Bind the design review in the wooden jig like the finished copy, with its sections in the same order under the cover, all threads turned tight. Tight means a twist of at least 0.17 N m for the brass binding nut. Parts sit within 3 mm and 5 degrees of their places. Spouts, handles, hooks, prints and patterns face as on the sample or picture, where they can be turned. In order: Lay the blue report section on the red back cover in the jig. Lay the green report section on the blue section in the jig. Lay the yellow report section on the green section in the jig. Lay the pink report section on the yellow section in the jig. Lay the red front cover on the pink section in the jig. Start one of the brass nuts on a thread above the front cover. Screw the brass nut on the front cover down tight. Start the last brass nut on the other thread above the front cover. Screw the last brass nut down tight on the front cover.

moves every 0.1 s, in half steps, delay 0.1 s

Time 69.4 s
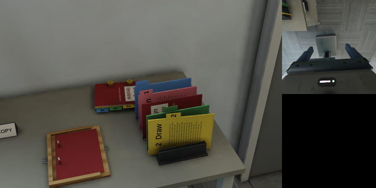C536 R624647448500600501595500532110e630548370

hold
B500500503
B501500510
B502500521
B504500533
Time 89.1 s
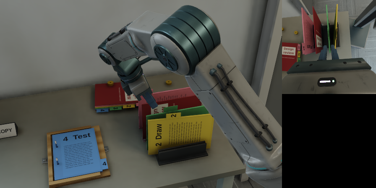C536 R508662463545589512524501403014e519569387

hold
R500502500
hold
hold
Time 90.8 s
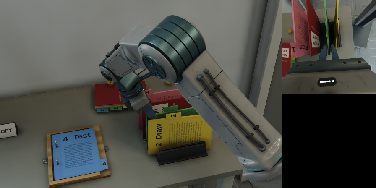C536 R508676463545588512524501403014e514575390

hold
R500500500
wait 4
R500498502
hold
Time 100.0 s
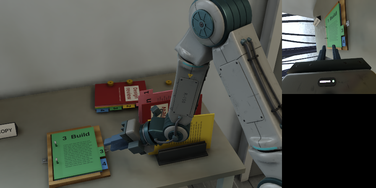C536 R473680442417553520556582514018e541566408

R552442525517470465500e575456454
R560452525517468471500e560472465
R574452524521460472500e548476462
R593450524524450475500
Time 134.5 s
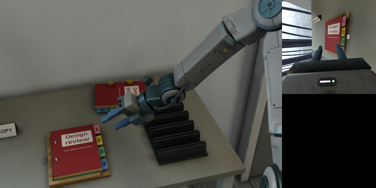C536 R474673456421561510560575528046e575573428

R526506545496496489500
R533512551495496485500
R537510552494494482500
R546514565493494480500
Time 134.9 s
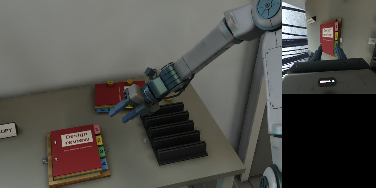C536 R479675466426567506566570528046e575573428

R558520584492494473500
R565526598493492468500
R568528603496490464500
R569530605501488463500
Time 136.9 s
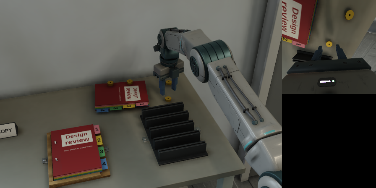C536 R524700532499600501584500554046e545617450

R502534500
R502542500
R502538500
R500526500
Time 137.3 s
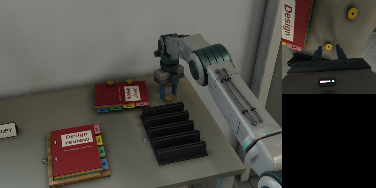C536 R524707532499600500584500554046e545620450

hold
hold
R500500500
hold
hold
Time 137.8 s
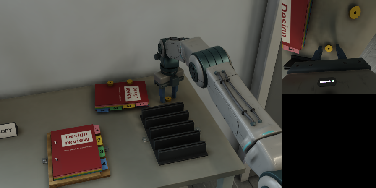C536 R524709532499600501584500554046e545622451

hold
R500498500500500500460
R500498500500500500460
R500500500500500500463
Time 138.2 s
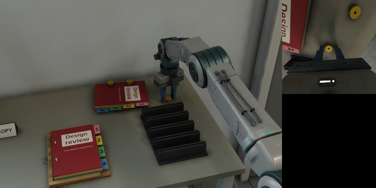C536 R524709532499600500584500554024e545622451

hold
R498494500
R499486498500498500500
R493474496500490500500
R483466492498476500500
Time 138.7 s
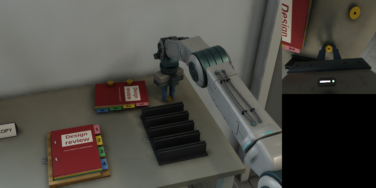C536 R524708532499600500584500554023e545621451

R469456484496458501500
R455446475496440501500
R439444463496426501500
R423452453498416501500
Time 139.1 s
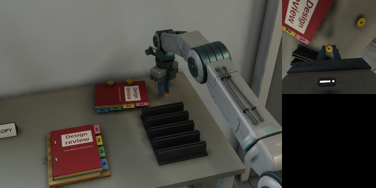C536 R519699529499600498566502575023e544617449

R413466442498410501500
R407476434500410502500
R402486429500410502500
R398492426501410502500
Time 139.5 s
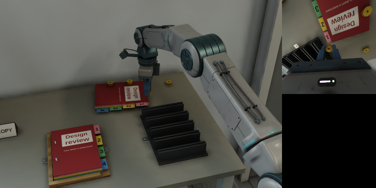C536 R501692518500600497509503600023e537608443

R396496426501408502500
R394496425502408500500
R394496425502408500500
R394496427500410502500
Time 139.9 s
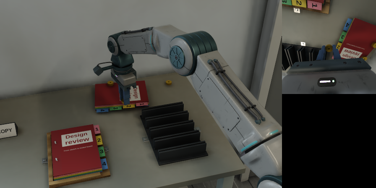C536 R480690503500600499447501585023e529604437

R396496428500410502500
R394498427500408502500
R394496427501408502500
R395494430501410502500
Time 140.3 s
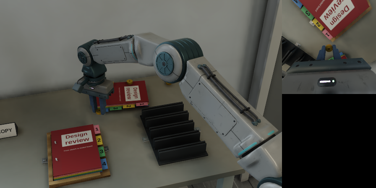C536 R458690488500600499406501535023e520606431

R399496433500410502500
R403500434500410502500
R416502439500418502500
R433502447500430500500
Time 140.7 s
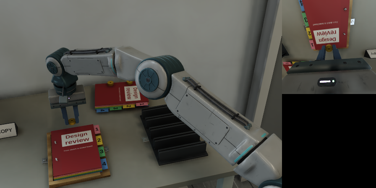C536 R437689474499600500404499471023e509615425

R452502460500448500500
R469504474500464500500
R485502486500480502500
hold
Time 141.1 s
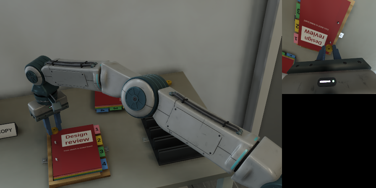C536 R426690465499600500423499436023e501623420

R500500500500498500500
hold
hold
hold
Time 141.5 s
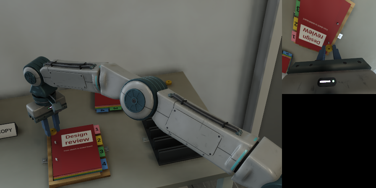C536 R425690465499600499426499433023e501624420

R500510498
R500522498
R502530499
R502530500
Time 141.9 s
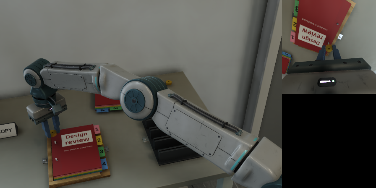C536 R425692464499600500426499433023e501624420

R500524500
R498520500
R498516500
R500512500
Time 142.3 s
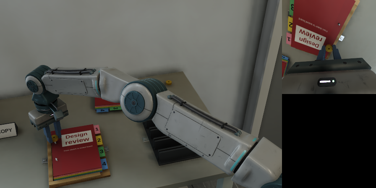C536 R425697464499600499426499433023e501626420

R500510500
R500510500
hold
hold
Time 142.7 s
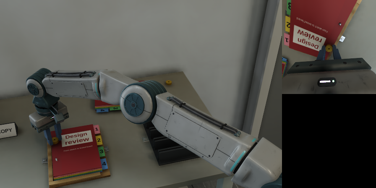C536 R425700464499600499426499433023e501627420

hold
hold
R500502500500528500500
R500502500500558500500
R500502500500588500500
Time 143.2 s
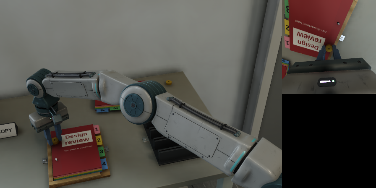C536 R425700464499600500418499443023e501627420

R498502500500606500500
R498502500500614500500
R500502500500616500500
R500502500500618500500
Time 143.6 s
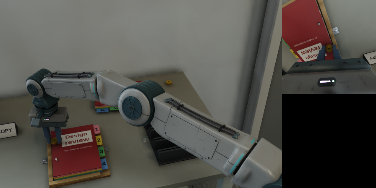C536 R425700464499600500401499513023e500627419

R500502500500618500500
R500502500500618500500
R500502500500616500500
R500502500500616500500
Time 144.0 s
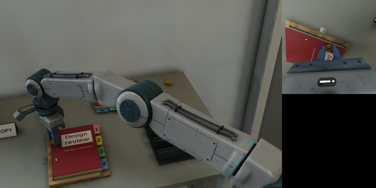C536 R425700464499600500444499583023e499626418

R500502500500618500500
R500502500500618500500
R502502500500618500500
R502502500500618500500
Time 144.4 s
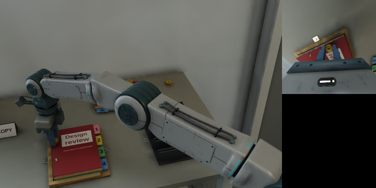C536 R425700465499600500523500597023e498627416

R502502500500618500500
R502502500498616500500
R502502499498616500500
R500502498500618500500
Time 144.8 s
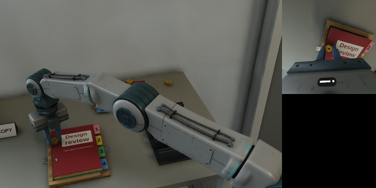C536 R425700465499600500587501549023e497627415

R500502498500618500500
R500502498500618500500
R500502498500618500500
R500502498500618500500
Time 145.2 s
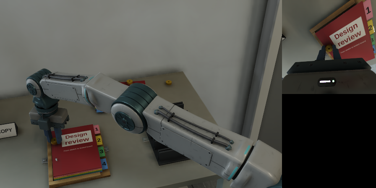C536 R425700465499600500595501467023e496627414

R500502498500616500500
R498502500500616500500
R498502500500618500500
R498502500500618500500
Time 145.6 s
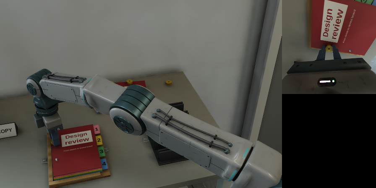C536 R425700464500600500540500408023e495627412

R498502500500614500500
R498502500500598500500
R498502500500578500500
R498502500500544500500
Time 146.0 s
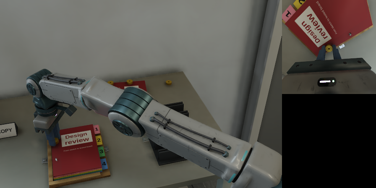C536 R425700464500600500467500406023e494628411

R498502501500516500500
hold
hold
R500500500500500500500
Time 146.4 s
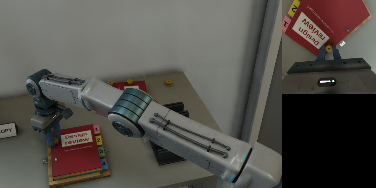C536 R425700464500600500454499411023e494628411

hold
hold
hold
R498500500500470500513
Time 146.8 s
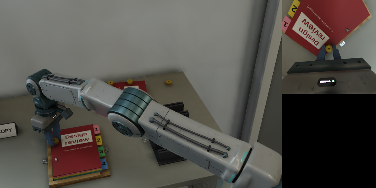C536 R425700464500600500454499411023e494628411

R498502501500440500500
R500502502500410500500
R501500502500392500500
R500498500500382502500
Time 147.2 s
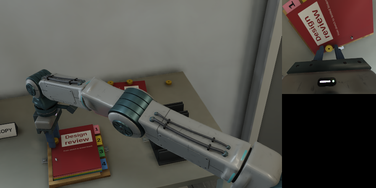C536 R425701464500600500499500400036e494628411

R500498498500380500500
R500498500500380500500
R500500500500380500500
R502502500500380500500
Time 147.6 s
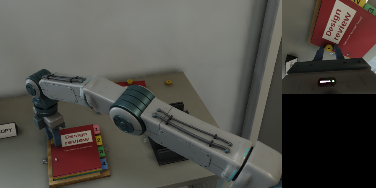C536 R425700464499600500575501434036e495627412

R500500500500380500500
R500498500500380500500
R500500500500380500500
R500500500500380500500
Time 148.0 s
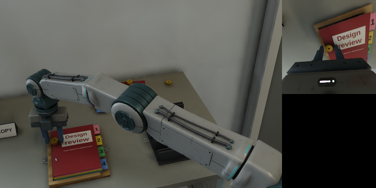C536 R425700464499600500599501513036e496627414

R500500500500380500500
R500500500500380500500
R500500498500380500500
R500498500500382500500
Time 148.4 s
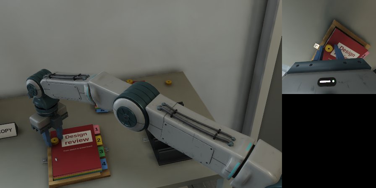C536 R425700464499600500556501583036e497626415

R502500500500382500500
R502500500500380500500
R500500500500380500500
R500498500500380500500
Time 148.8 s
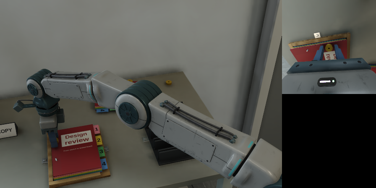C536 R425700464499600500474500597036e498626417

R500500500500380500500
R500500500500380500500
R498500500500380500500
R500500500500380500500
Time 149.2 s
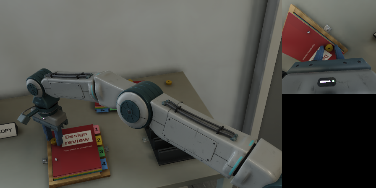C536 R425700465499600499410500544036e499627418

R500500500502380500500
R500500500500380500500
R500498500500384500500
R500500500500400500500
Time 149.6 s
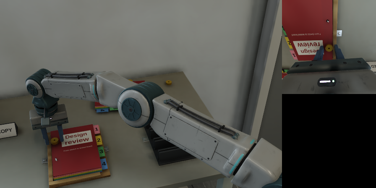C536 R425700465500600500408500462036e499628419

R500498500500426502464
R500500498500482500500
R500500500500540500500
R500500500500586500500
